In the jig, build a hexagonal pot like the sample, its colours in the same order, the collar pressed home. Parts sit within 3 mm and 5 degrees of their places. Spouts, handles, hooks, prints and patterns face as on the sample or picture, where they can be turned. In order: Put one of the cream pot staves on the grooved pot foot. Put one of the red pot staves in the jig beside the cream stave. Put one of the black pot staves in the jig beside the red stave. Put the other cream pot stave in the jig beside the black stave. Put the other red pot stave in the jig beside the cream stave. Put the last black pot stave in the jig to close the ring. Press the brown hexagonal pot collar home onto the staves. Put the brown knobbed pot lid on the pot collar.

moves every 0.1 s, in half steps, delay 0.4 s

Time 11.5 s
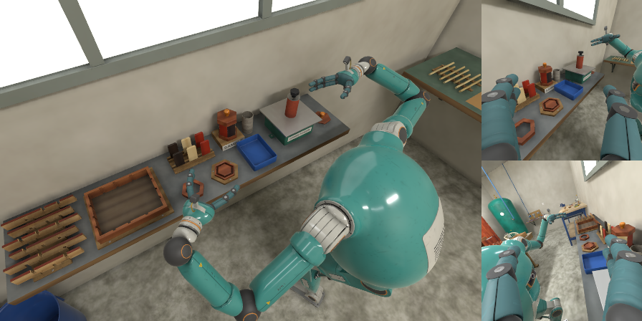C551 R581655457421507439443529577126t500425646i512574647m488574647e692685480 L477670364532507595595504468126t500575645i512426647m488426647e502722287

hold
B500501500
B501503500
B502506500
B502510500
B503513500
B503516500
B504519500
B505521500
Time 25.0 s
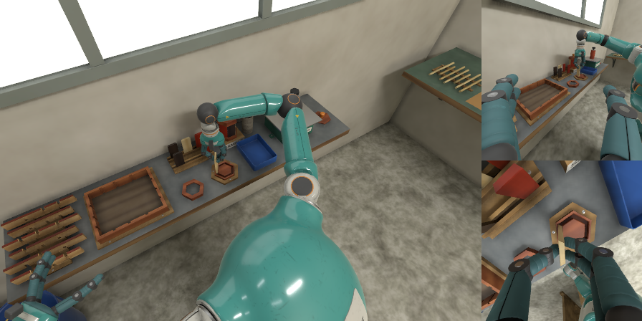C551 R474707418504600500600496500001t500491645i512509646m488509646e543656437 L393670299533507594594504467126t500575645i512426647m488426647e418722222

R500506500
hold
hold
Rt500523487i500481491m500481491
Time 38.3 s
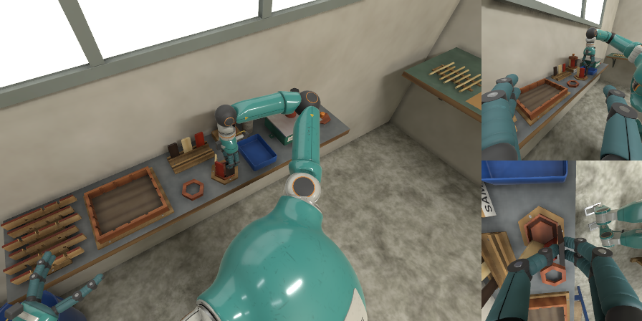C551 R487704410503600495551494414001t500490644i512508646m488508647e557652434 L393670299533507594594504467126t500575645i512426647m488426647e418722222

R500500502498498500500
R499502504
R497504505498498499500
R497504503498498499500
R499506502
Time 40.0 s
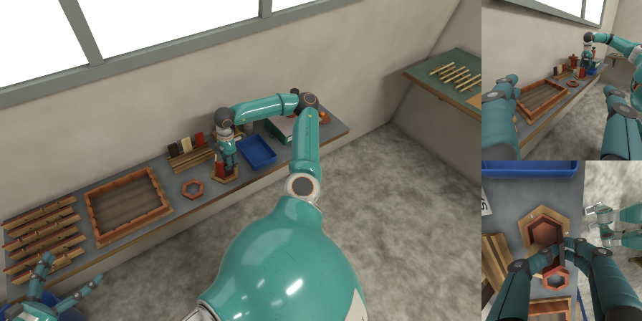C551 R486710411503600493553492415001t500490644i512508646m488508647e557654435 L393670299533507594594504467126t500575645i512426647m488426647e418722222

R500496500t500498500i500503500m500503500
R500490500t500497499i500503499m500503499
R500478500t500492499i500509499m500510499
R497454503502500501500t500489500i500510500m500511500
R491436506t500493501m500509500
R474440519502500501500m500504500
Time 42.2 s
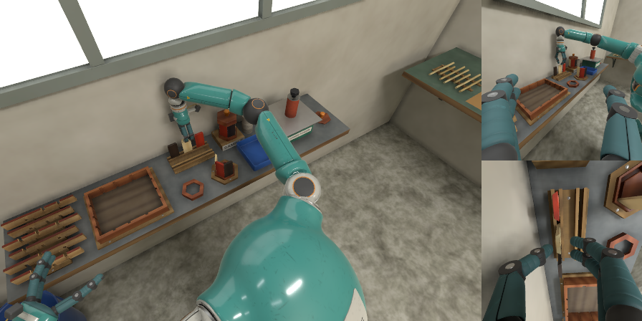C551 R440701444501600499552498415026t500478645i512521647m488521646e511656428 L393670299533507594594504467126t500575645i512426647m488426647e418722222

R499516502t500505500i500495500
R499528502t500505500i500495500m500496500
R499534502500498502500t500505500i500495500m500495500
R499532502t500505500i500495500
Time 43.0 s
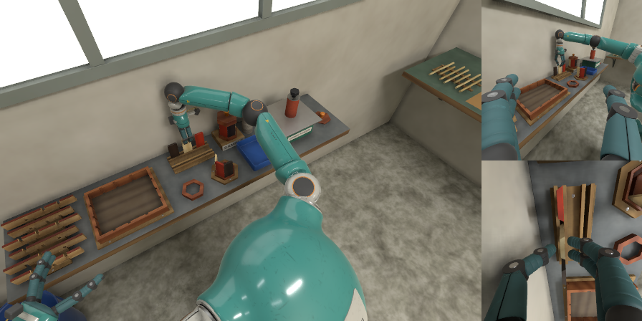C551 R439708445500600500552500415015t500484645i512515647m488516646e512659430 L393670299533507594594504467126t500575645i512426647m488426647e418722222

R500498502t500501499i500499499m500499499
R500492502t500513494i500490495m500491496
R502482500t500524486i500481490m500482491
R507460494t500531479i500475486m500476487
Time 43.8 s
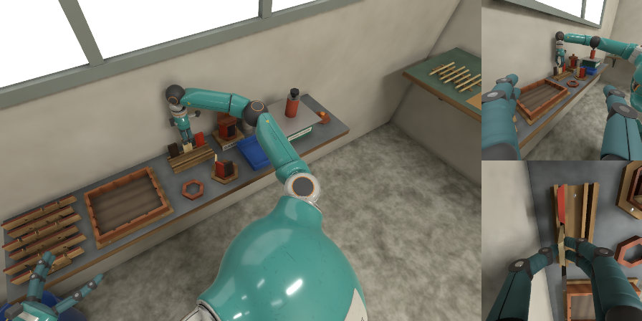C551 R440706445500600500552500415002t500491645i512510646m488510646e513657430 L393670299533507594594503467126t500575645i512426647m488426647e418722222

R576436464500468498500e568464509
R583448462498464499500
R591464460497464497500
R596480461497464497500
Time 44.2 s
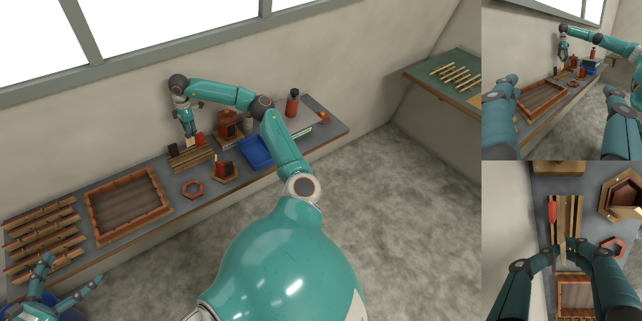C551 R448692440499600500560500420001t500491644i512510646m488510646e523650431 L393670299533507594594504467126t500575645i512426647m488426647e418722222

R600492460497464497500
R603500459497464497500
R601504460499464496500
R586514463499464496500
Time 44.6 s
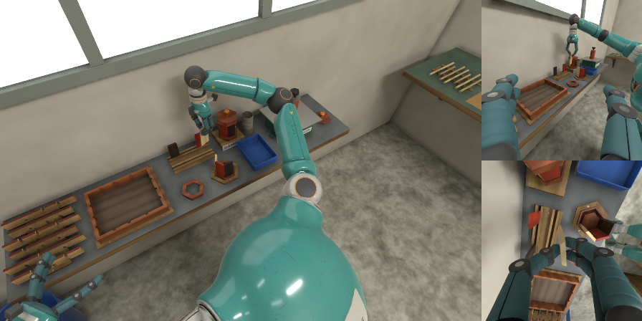C551 R468682432501600499579499439001t500491644i512510646m488510646e540647434 L393670299533507594594503467126t500575645i512426647m488426647e418722222

R567528470497464497500
R534550480497464497500
R505570486499464496500
R484578493500466498500e493514506
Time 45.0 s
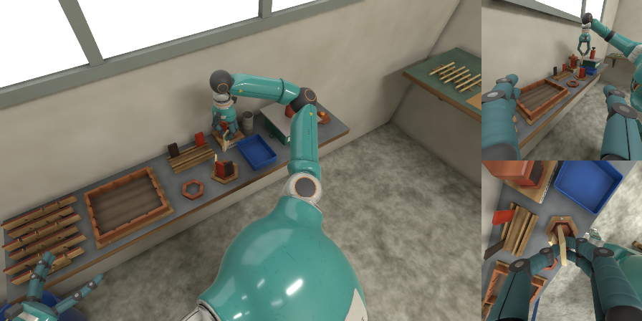C551 R490682423503600500592497462001t500491644i512510646m488510646e560648433 L393670299533507594594504467126t500575645i512426647m488426647e418722222

R475574498500472498500e485510508
R478554501500482498500
R486532501500488500500
R494514499
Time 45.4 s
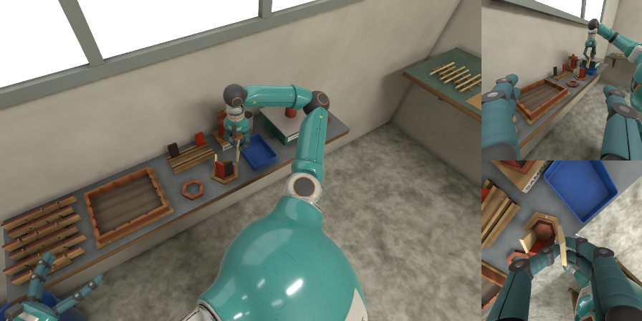C551 R496694419505600500599495489001t500491644i512510646m488510646e564652433 L393670299533507594594504467126t500575645i512426647m488426647e418722222

hold
R500500500
hold
hold
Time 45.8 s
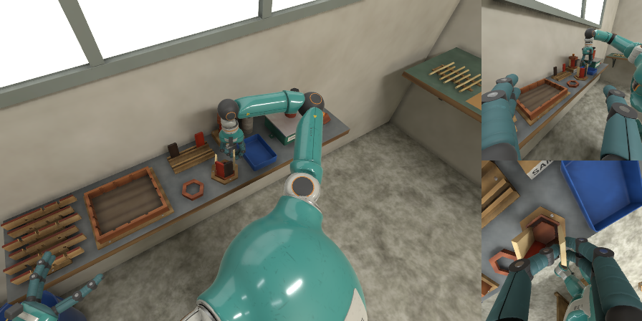C551 R492705419506600500600494502001t500491644i512510646m488510646e561653434 L393670299533507594594504467126t500575645i512426647m488426647e418722222

R496500499498502499500
R491502498
R489506498500502498500
R491508498500502498500
R496510499498502499500
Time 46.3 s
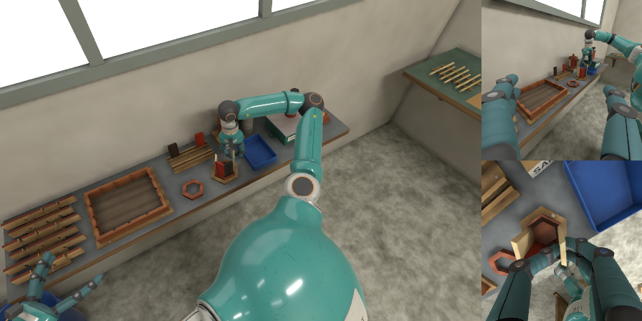C551 R491705419506600499600494501001t500491644i512510646m488510646e560653434 L393670299533507594594504467126t500575645i512426647m488426647e418722222

R498510500
R500510500
R500512500
R500512500
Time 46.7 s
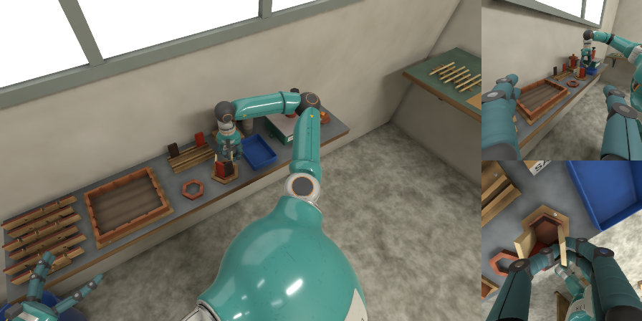C551 R489706418508600498600492500001t500491644i512510646m488510646e558654435 L393670299533507594594504467126t500575645i512426647m488426647e418722222

R500510500
R500508500
R500506500t500527483i500474486m500474486
hold
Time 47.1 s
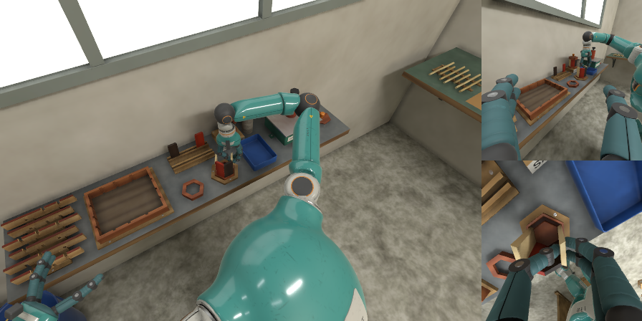C551 R489709418508600498600492500001t500491644i512510646m488510646e558655435 L393670299533507594594504467126t500575645i512426647m488426647e418722222

hold
R500502500t500519490i500483492m500483492
R500500500t500505498i500496498m500496498
Rt500499500i500501500m500501500
R500498500t500498500i500502500m500502500
R500490500t500497500i500503500m500503500
R498478500t500495500i500505500m500505500
R493458506500502500500t500490500i500509500m500509500
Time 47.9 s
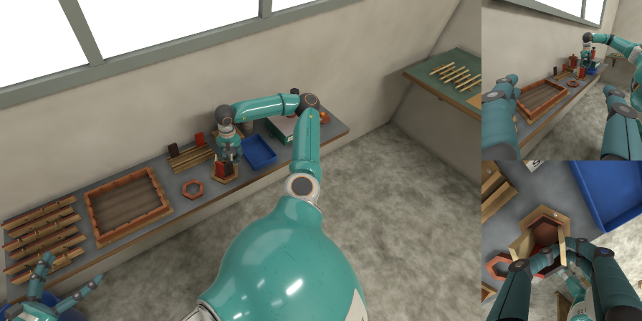C551 R489710418508600498600493500005t500490645i512511647m488512646e558655435 L393670299533507594594504467126t500575645i512426647m488426647e418722222

R483444516500506500500m500507500
R465454535500518500500i500505500
R446474552500534502500t500497501
R431494566503552503500e445496503
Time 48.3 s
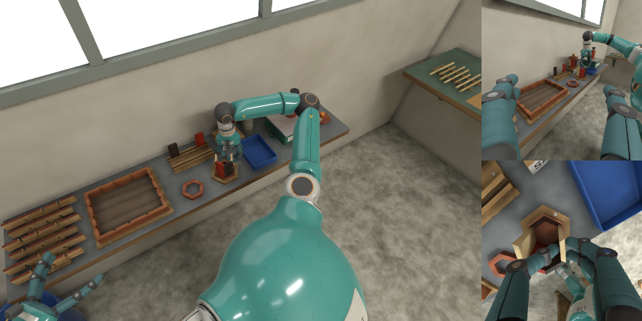C551 R488703419507600498600493499018t500482645i512518647m488518646e557654435 L393670299533507594594504467126t500575645i512426647m488426647e418722222

R423506576503566505500
R418510579503574505500
R418514579505576505500
R424512571505570505500
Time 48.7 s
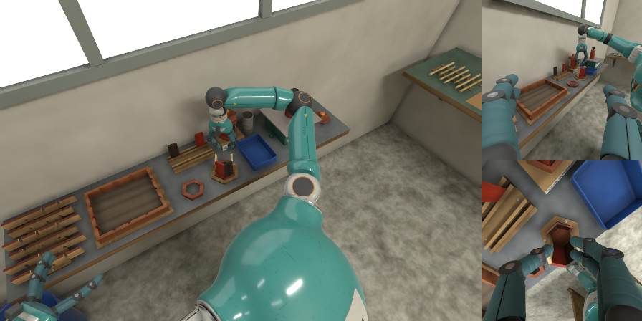C551 R478698429506600497597494475026t500478645i512521647m488521646e548653436 L393670299533507594594504467126t500575645i512426647m488426647e418722222

R437510562505560503500
R455508544504542501500
R471506527504526501500
R487502513
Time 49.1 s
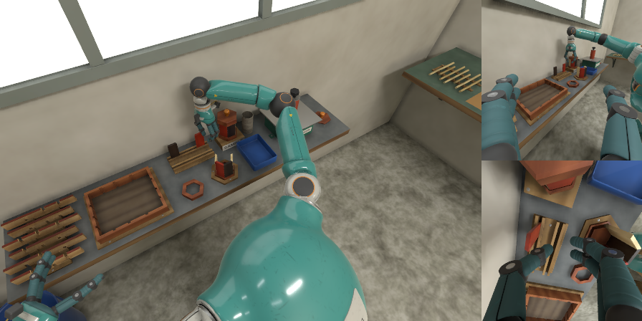C551 R458701448501600498565498424026t500478646i512521647m488521646e532655435 L393670299533507594594504467126t500575645i512426647m488426647e418722222

hold
R500500500500500502500
hold
R500502500t500505500i500496500m500496500
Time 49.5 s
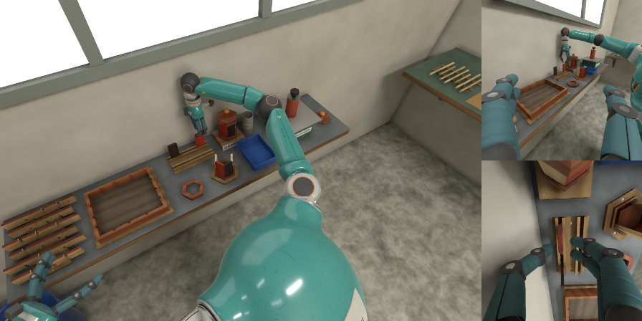C551 R453701453500600500552500414026t500478646i512521647m488521646e524655433 L393670299533507594594504467126t500575645i512426647m488426647e418722222

R498508499t500506500i500495500
R498516499t500506500i500495500m500495500
R498528499t500506500i500495500m500495500
R498534500t500506500i500495500m500495500
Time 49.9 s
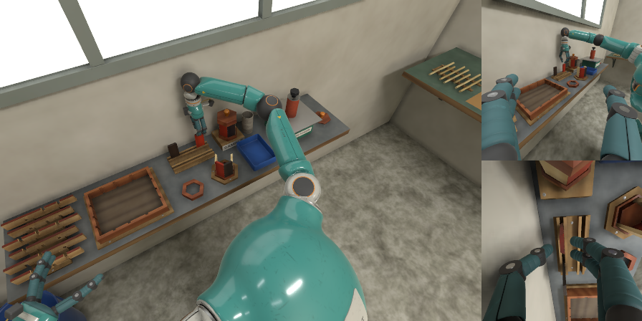C551 R453702453500600500551500414022t500480646i512519647m488519646e524656433 L393670299533507594594504467126t500575645i512426647m488426647e418722222

R500530500t500506500i500495500m500495500
R500520500t500506500i500495500m500495500
R500510500t500506500i500495500m500495500
Rt500502499i500499500m500499500
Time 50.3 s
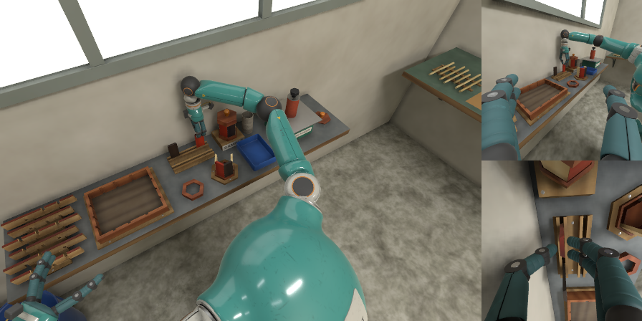C551 R453707453500600500552500414011t500486646i512514647m488514646e524658434 L393670299533507594594504467126t500575645i512426647m488426647e418722222

Rt500513493i500490496m500491496
Rt500524485i500481490m500481490
R500498500t500531479i500475486m500475487
R500490500m500476487
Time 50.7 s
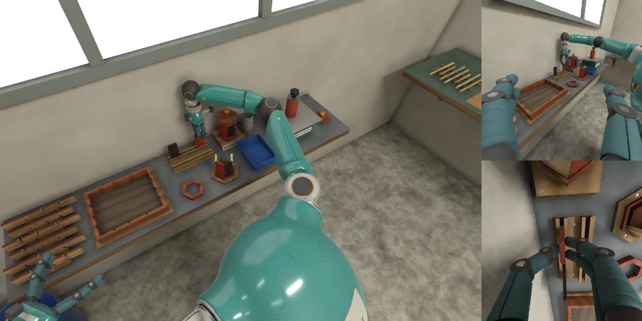C551 R453710453499600500552500414005t500490646i512512647m488512647e525659434 L393670299533507594594504467126t500575645i512426647m488426647e418722222

R501478498500498500500m500476487
R505470495500494500500i500475487
R514464489500480500500t500529481e514480499
R526466480500462500500e527478502
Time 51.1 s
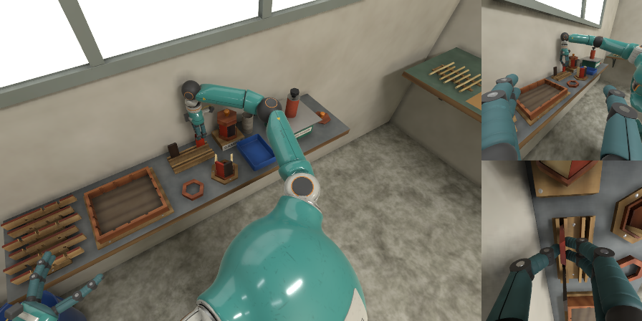C551 R453709453500600500552500414001t500492645i512510646m488511646e525659434 L393670299533507594594504467126t500575645i512426647m488426647e418722222

R541476472500442498500
R551486461500428498500
R557494456500420498500
R562496450499418496500
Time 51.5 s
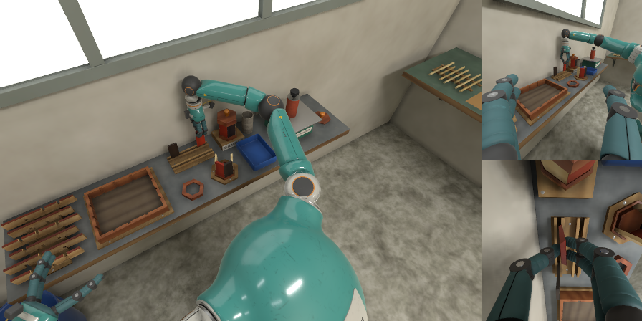C551 R456702450500600500564500423001t500492645i512510646m488511646e528655434 L393670299533507594594504467126t500575645i512426647m488426647e418722222

R566498448499416496500
R564502450499416496500
R559504453499416496500e559494496
R554506459500416498500
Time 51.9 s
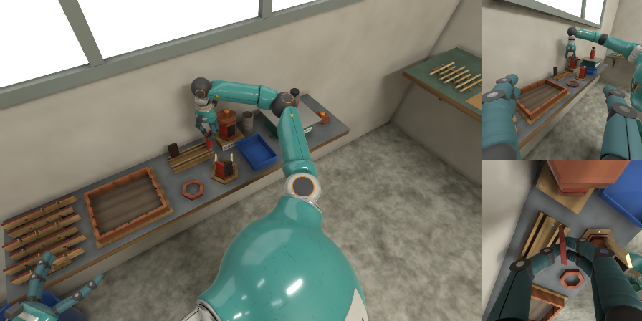C551 R468700441502600500596498472001t500492645i512510646m488511646e541654436 L393670299533507594594503467126t500575645i512426647m488426647e418722222

R541508466501416498500
R531514476501416496500
R517516486501426496500
R509514494501436498500
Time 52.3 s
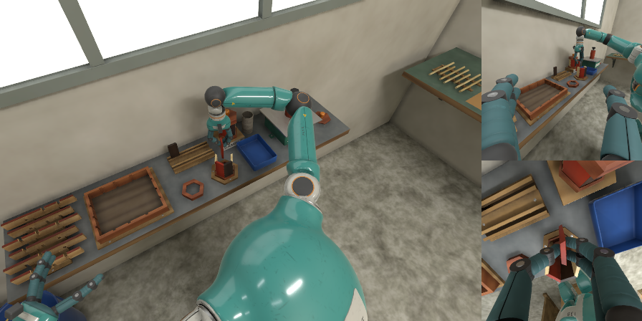C551 R482701430503600502594496535001t500492645i512510646m488511646e553654435 L393670299533507594594503467126t500575645i512426647m488426647e418722222

R503510497500454500500
R500506500500472500500
hold
hold
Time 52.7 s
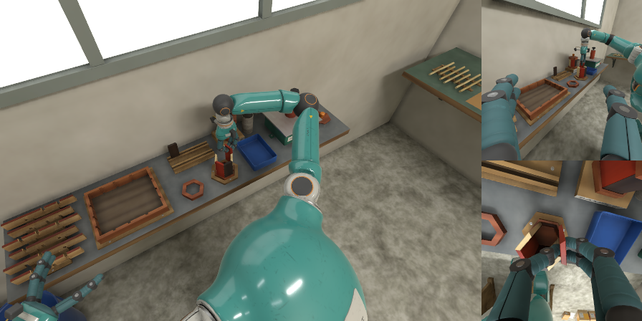C551 R486704427503600505559494580001t500492645i512510646m488511646e558655435 L393670299533507594594504467126t500575645i512426647m488426647e418722222

R500502500
hold
R500500500
hold
